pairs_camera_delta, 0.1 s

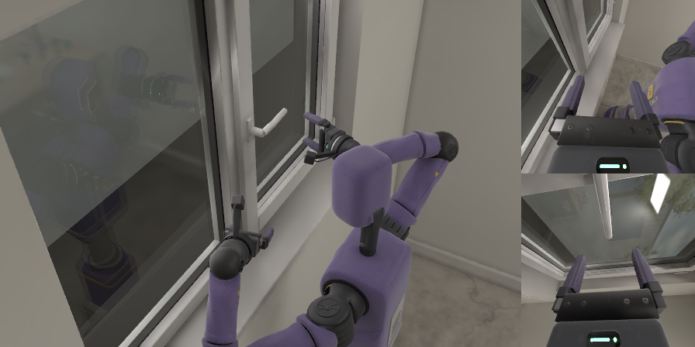R 121 -112 1434, -67 -45 59, -3 -77 -63, 68. L -17 125 1251, 28 -27 92, 95 18 -24, 68. Camera 2336, -3 -78 -63

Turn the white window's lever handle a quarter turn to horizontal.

R: position x=+0 y=+0 z=-1 | L: position x=+0 y=+0 z=+0 rotation rx=+0.0 ry=+0.0 rz=+0.0
